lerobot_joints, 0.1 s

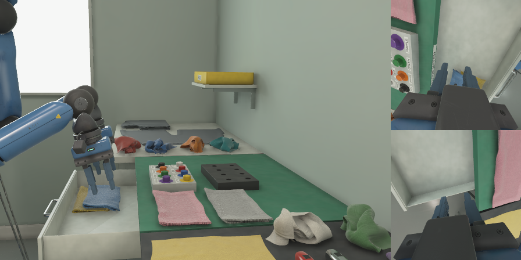R joints -15 -8 126 -4 -104 -76, 407 -143 877, 24 0 -97, 97 0 24, 35. L joints -31 -2 121 -7 -106 -61, 408 50 878, 24 0 -97, -97 -1 -24, 35. Torso joints 678. Base. Camera 452 -1152 1181, 19 97 -15, 98 -19 1
{"right_j1.pos": -15.1, "right_j2.pos": -8.2, "right_j3.pos": 126.3, "right_j4.pos": -3.7, "right_j5.pos": -104.4, "right_j6.pos": -76.3, "right_grip.pos": 38, "left_j1.pos": -31.0, "left_j2.pos": -2.5, "left_j3.pos": 120.5, "left_j4.pos": -7.4, "left_j5.pos": -105.7, "left_j6.pos": -61.4, "left_grip.pos": 37, "t1.pos": 677.7, "forward.pos": 0.0, "left.pos": 0.0, "turn_left.pos": 0.0}

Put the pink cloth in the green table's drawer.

{"right_j1.pos": -15.4, "right_j2.pos": -8.2, "right_j3.pos": 126.3, "right_j4.pos": -3.9, "right_j5.pos": -104.5, "right_j6.pos": -76.0, "right_grip.pos": 38, "left_j1.pos": -30.8, "left_j2.pos": -2.7, "left_j3.pos": 120.8, "left_j4.pos": -7.3, "left_j5.pos": -105.6, "left_j6.pos": -61.6, "left_grip.pos": 37, "t1.pos": 677.7, "forward.pos": -0.2, "left.pos": -36.1, "turn_left.pos": 0.0}
